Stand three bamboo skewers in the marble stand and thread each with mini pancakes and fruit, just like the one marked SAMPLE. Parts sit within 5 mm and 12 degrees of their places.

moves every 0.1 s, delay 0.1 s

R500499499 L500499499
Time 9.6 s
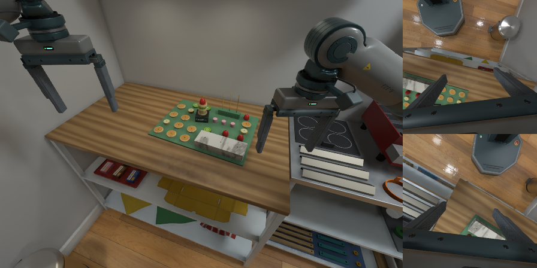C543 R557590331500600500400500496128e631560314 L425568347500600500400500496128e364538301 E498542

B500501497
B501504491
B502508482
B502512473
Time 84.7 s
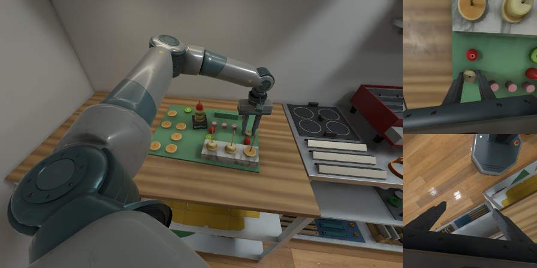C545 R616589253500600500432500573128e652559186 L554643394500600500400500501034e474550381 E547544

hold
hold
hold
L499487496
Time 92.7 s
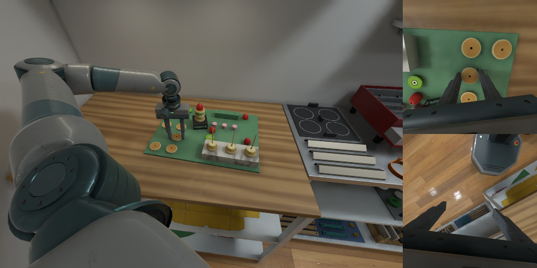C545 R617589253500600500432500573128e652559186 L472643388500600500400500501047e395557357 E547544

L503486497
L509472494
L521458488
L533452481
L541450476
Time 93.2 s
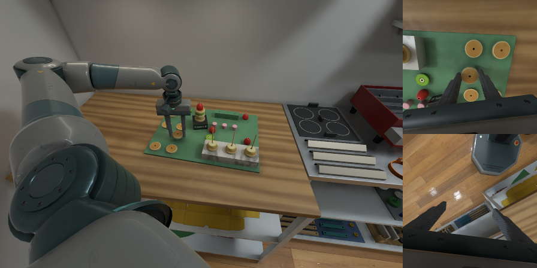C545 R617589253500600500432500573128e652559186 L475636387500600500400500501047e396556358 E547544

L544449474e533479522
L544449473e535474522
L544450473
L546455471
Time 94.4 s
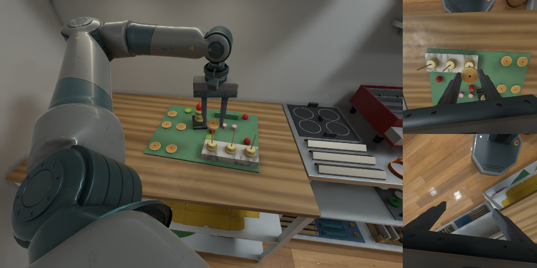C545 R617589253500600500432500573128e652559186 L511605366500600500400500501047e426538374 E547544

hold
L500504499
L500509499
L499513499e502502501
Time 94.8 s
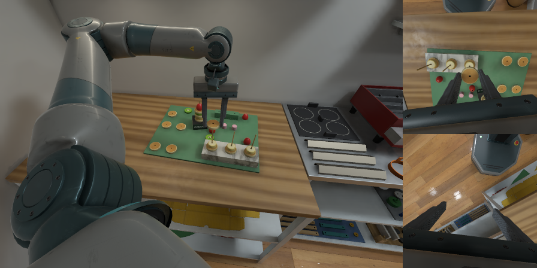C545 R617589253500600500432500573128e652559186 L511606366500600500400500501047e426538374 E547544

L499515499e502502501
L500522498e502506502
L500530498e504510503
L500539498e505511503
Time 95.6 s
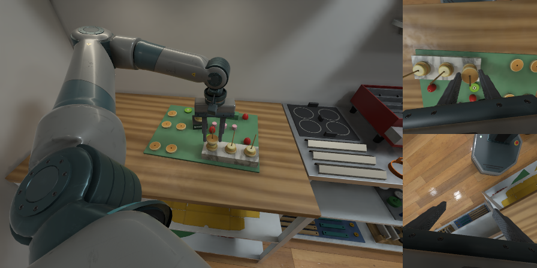C545 R617589253500600500432500573128e652559186 L511625366500600500400500501047e428543375 E547544

hold
hold
hold
hold
L499487499
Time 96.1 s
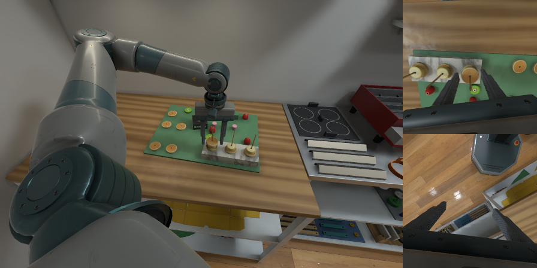C545 R617589253500600500432500573128e652559186 L511627366500600500400500501059e428544375 E547544

L499473499
L496457500
L492448500
L483446501
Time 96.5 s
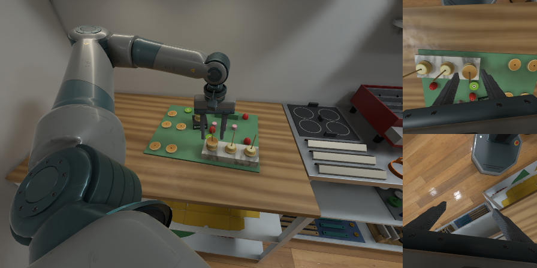C545 R617589253500600500432500573128e652559186 L510618366500600500400500501059e427542374 E547544

L473453501500500500500
L460474503e462506484
L451497504e455517480
L449520504e452523477
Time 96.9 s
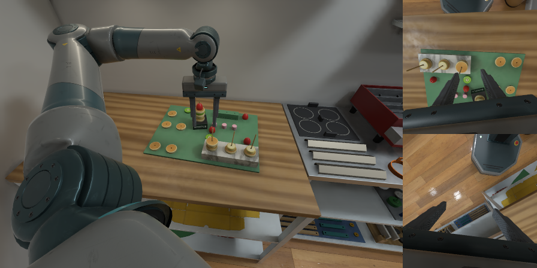C545 R617589253500600500432500573128e652559186 L501605367501600500400501501059e418541371 E547544

L452534504
L456541504
L457544504
L457544503
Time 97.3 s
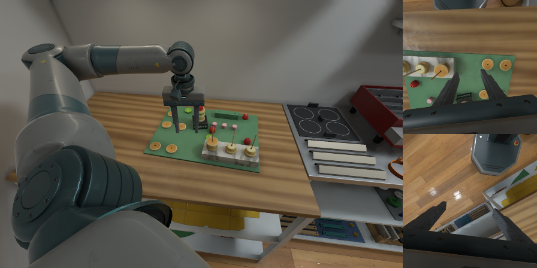C545 R617589253500600500432500573128e652559186 L485616369500600500400500501059e402550362 E547544

L457543503
L463536502
L471528501
L483517500
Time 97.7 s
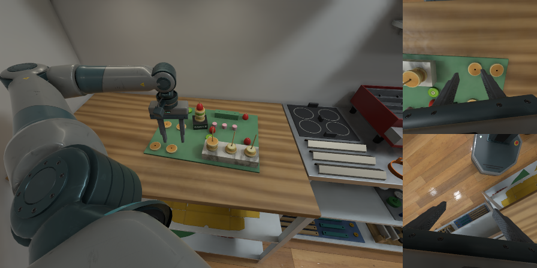C545 R617589253500600500432500573128e652559186 L472630370500600500400500501059e390558353 E547544

hold
hold
hold
hold
L499511500
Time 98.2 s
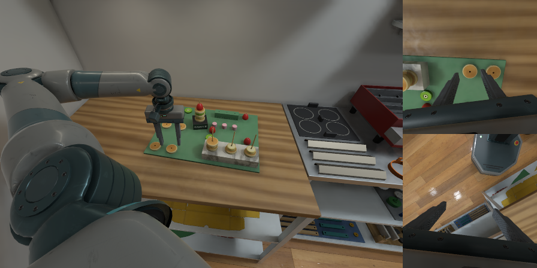C545 R617589253500600500432500573128e652559186 L469634370500600500400500501059e387560349 E547544

L499522500
L499527500
L500523499
L500514499
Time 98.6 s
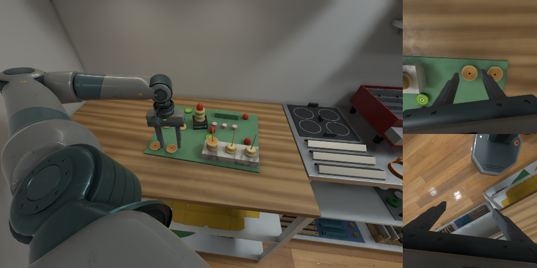C545 R617589253500600500432500573128e652559186 L469639371500600500400500501059e387560350 E547544

L500506498
hold
L500499498500500500486
L500499499
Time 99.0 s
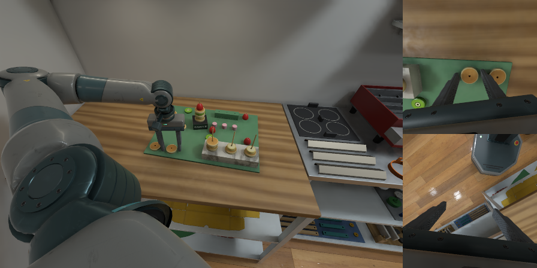C545 R617589253500600500432500573128e652559186 L469643371500600500400500501059e388560350 E547544

hold
hold
hold
hold
L503486498
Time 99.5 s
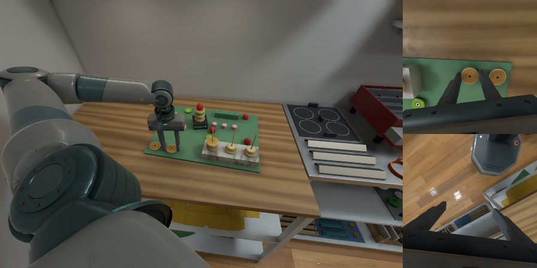C545 R617589253500600500432500573128e652559186 L469643371500600500400500501047e388560350 E547544

L509473498
L521460496
L533453494
L541450493
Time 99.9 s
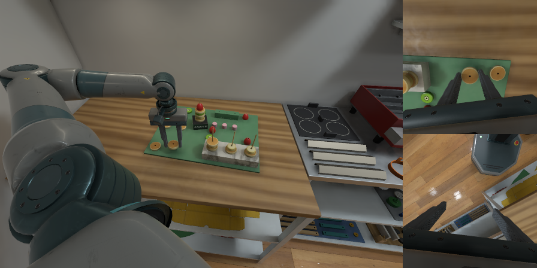C545 R617589253500600500432500573128e652559186 L473635370500600500400500501047e389559352 E547544

L544449493
L545450492e543473530
L546450492e545468529
L547453492
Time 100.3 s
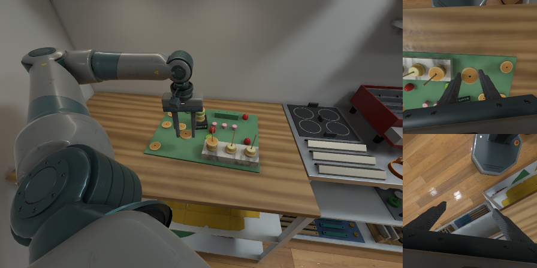C545 R617589253500600500432500573128e652559186 L487618368500600500400500501047e401552362 E547544

L550457491
L556470490
L561483489
L565493489e569474521
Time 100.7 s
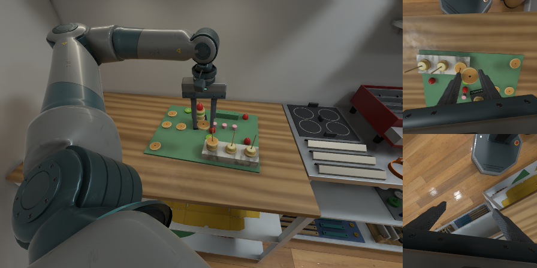C545 R617589253500600500432500573128e652559186 L505605366499600500400499501047e418541370 E547544

L565498489e569477517
L556500490e559482512
L543502492
L526501495
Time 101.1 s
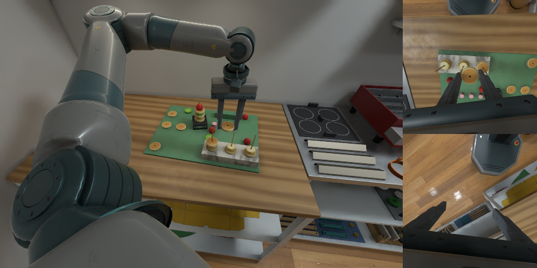C545 R616590253500600500432500573128e652559186 L525605362499600500400499501047e440532377 E547544

hold
hold
hold
hold
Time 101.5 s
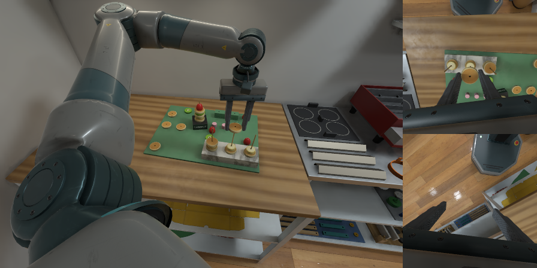C545 R616589253500600500432500573128e652559186 L530605362499600500400499501047e447531378 E547544

hold
L500504499
L499509499
L499513499
L499515499
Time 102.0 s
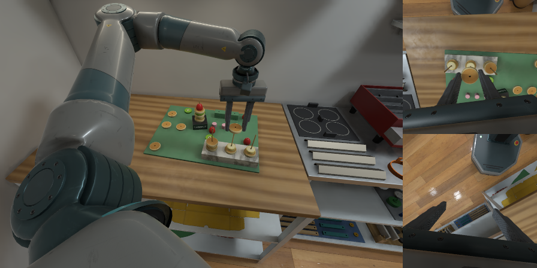C545 R616590253500600500432500573128e652559186 L530606362500600500400500501047e447532378 E547544

L499522500
L498531500
L497539500e505516503
L497542500e505516503
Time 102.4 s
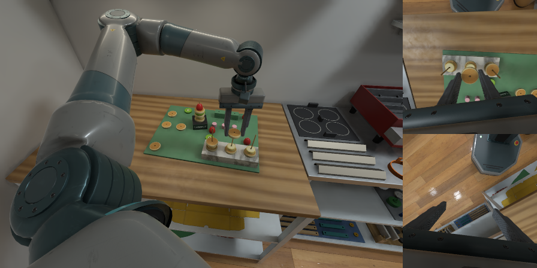C545 R616590253500600500432500573128e652559186 L530614362500600500400500501047e447535379 E547544

L498535499
L499526499500500499512
L499513499
L499506499
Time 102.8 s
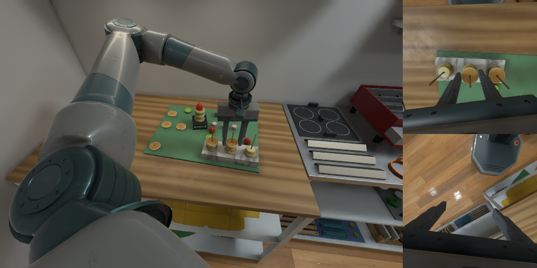C545 R616589253500600500432500573128e652559186 L529626362500600500400500501059e448540379 E547544

hold
hold
hold
L499486500
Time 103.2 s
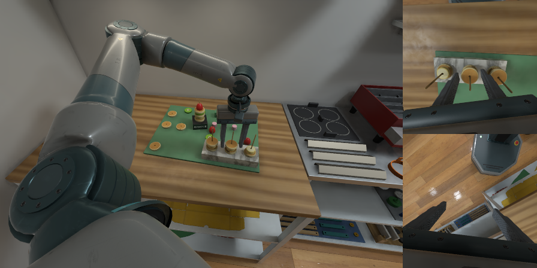C545 R616589253500600500432500573128e652559186 L529628362500600500400500501059e448541379 E547544

L498471500
L495454503
L490445506
L481445514e477480492
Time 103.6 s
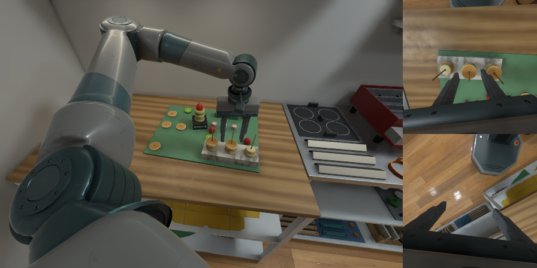C545 R616589253500600500432500573128e652559186 L528618363500600500400500501059e446538379 E547544

L472454522e469488491
L461473530e460500490
L454490536e457513490
L449504539e454517488
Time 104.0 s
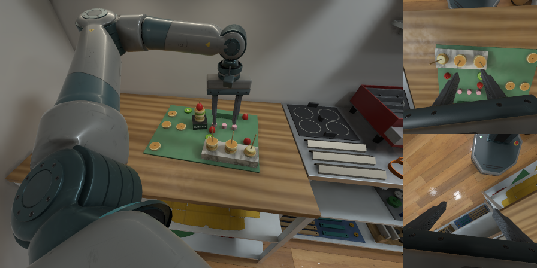C545 R616589253500600500432500573128e652559186 L519604371501600500400501501059e435534376 E547544

L448511540
L448514541501500501500
L449514540
L449514540
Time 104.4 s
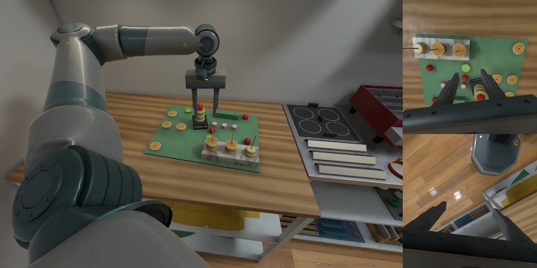C545 R617589253500600500432500573128e652559186 L502608385501600499400501501059e419541371 E547544

L449515540
L451519539
L454524536
L464537528
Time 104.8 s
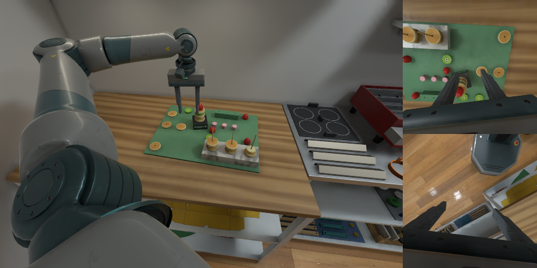C545 R617589253500600500432500573128e652559186 L485614398500600499400500501059e408548366 E547544

L474548519
L484548511
L490540506
L495524503
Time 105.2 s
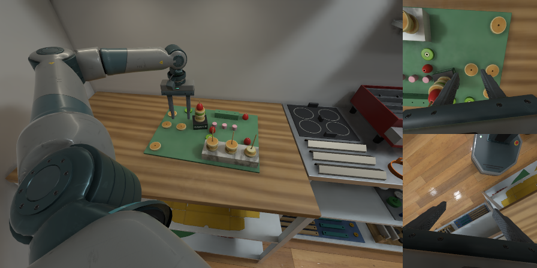C545 R617589253500600500432500573128e652559186 L477629405500600499400500501059e403552363 E547544

hold
hold
hold
hold
L500511498
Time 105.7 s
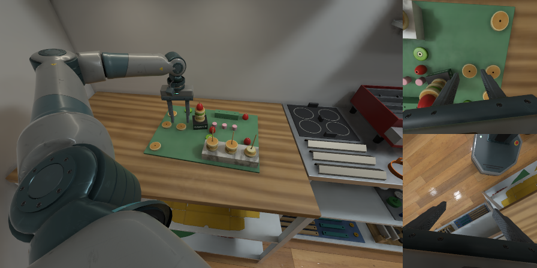C545 R617589253500600500432500573128e652559186 L476634406500600500400500501059e403553363 E547544

L500523498
L500528498e507501503
L501523499e506500503
L500513499e505499502
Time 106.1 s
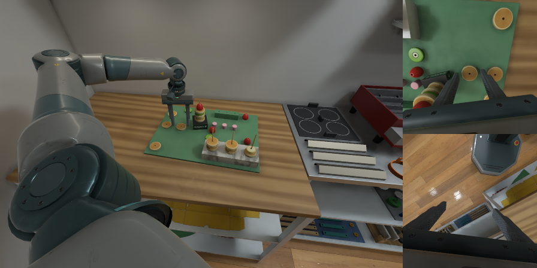C545 R617589253500600500432500573128e652559186 L476640406500600500400500501059e404554364 E547544

Le503500501
L500500499
L500499498500500500486
hold
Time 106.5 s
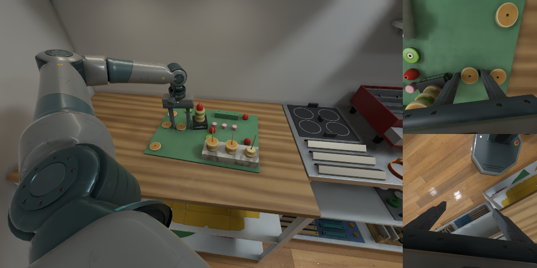C545 R617590253500600500432500573128e652559186 L476643406500600500400500501059e405554364 E547544

hold
hold
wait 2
L502486498
L506472495
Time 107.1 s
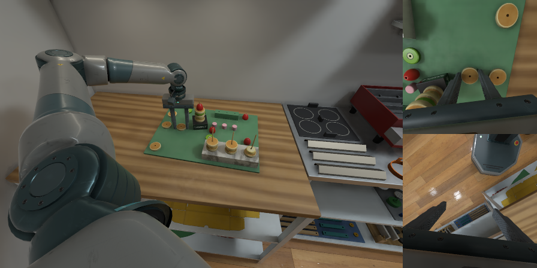C545 R617589253500600500432500573128e652559186 L476644406500600500400500501047e405554364 E547544

L516458490
L526452482
L538457475e520484511
L546464470
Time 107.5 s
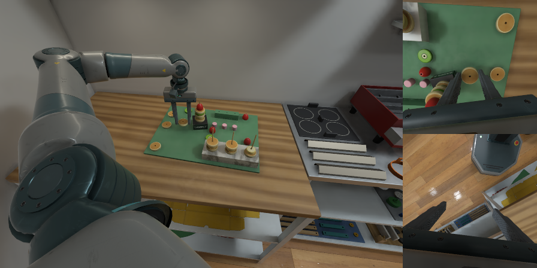C545 R617589253500600500432500573128e652559186 L480633403500600500400500501047e405552364 E547544

L551471467
L553474466
L554475465
L554475465e545478517
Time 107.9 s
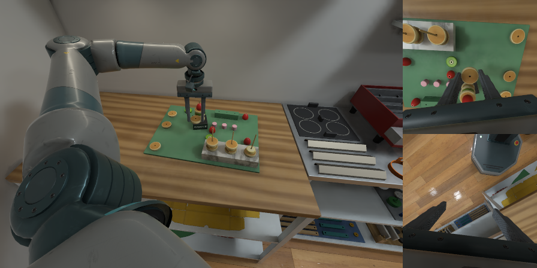C545 R617589253500600500432500573128e652559186 L496622393499600500400499501047e415546370 E547544

L554475464e547475515
L554475465
L554475464
L554476465
